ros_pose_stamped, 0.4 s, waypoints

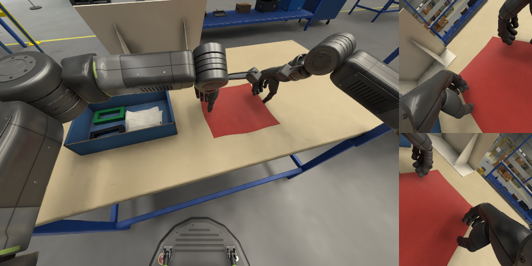R 630 -238 31, 2 1 -100, 90 44 2, 35, tips 15 22 124, 21 72 125, 4 72 125, -12 72 121, -27 74 109. L 583 -38 33, 2 0 -100, -100 1 -2, 35, tips 14 -22 125, 21 -72 126, 4 -72 125, -12 -72 122, -28 -74 109. Base. Head 0 39. Camera 215 -2 372, 57 0 -82, 0 -100 0
right_pose: {position: {x: 0.6296, y: -0.2384, z: 0.0311}, orientation: {x: 0.528, y: 0.849, z: 0.008, w: 0.006}}
right_gripper: {position: 0.0352}
right_thumb: {thumb_x: 0.0149, thumb_y: 0.0216, thumb_z: 0.1245}
right_index: {index_x: 0.0212, index_y: 0.0717, index_z: 0.1252}
right_middle: {middle_x: 0.0040, middle_y: 0.0719, middle_z: 0.1251}
right_ring: {ring_x: -0.0124, ring_y: 0.0724, ring_z: 0.1214}
right_little: {little_x: -0.0271, little_y: 0.0742, little_z: 0.1094}
left_pose: {position: {x: 0.5832, y: -0.0385, z: 0.0329}, orientation: {x: -0.704, y: 0.710, z: -0.005, w: 0.006}}
left_gripper: {position: 0.0352}
left_thumb: {thumb_x: 0.0144, thumb_y: -0.0217, thumb_z: 0.1247}
left_index: {index_x: 0.0210, index_y: -0.0717, index_z: 0.1257}
left_middle: {middle_x: 0.0040, middle_y: -0.0721, middle_z: 0.1254}
left_ring: {ring_x: -0.0124, ring_y: -0.0719, ring_z: 0.1219}
left_little: {little_x: -0.0280, little_y: -0.0740, little_z: 0.1094}
base: {forward: 0.0000, left: 0.0000, turn_left: 0.000}
head: {pan: 0.000, tilt: 0.682}

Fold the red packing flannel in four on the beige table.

right_pose: {position: {x: 0.6290, y: -0.2369, z: 0.0183}, orientation: {x: 0.524, y: 0.852, z: 0.012, w: 0.007}}
right_gripper: {position: 0.0349}
right_thumb: {thumb_x: 0.0148, thumb_y: 0.0220, thumb_z: 0.1243}
right_index: {index_x: 0.0212, index_y: 0.0718, index_z: 0.1251}
right_middle: {middle_x: 0.0040, middle_y: 0.0720, middle_z: 0.1251}
right_little: {little_x: -0.0272, little_y: 0.0743, little_z: 0.1094}
left_pose: {position: {x: 0.5812, y: -0.0370, z: 0.0189}, orientation: {x: -0.707, y: 0.707, z: -0.004, w: 0.008}}
left_gripper: {position: 0.0355}
left_thumb: {thumb_x: 0.0145, thumb_y: -0.0215, thumb_z: 0.1248}
left_index: {index_x: 0.0210, index_y: -0.0710, index_z: 0.1257}
left_ring: {ring_x: -0.0123, ring_y: -0.0715, ring_z: 0.1218}
left_little: {little_x: -0.0279, little_y: -0.0741, little_z: 0.1094}
base: {forward: 0.0000, left: -0.0005, turn_left: 0.000}
